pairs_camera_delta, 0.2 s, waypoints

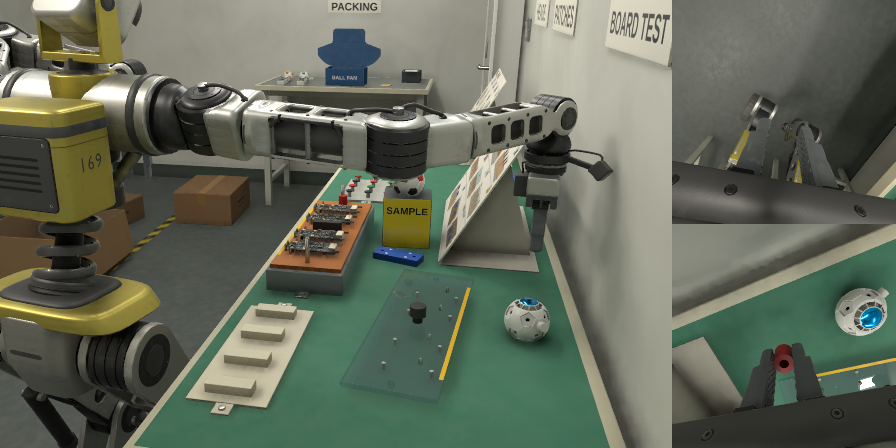R 335 28 1047, -1 94 33, -33 31 -89, 18. L -433 -114 1378, 0 94 33, 100 0 -1, 30. Base. Camera 1291, 0 -94 -33

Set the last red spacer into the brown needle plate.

R: position x=+0 y=+1 z=-3 rotation rx=+0.2 ry=+0.1 rz=+0.0 grip=-6 | L: position x=-1 y=+0 z=-3 rotation rx=+0.2 ry=+0.1 rz=-0.1 | base forward=-37 left=+0 turn_left=+0.0
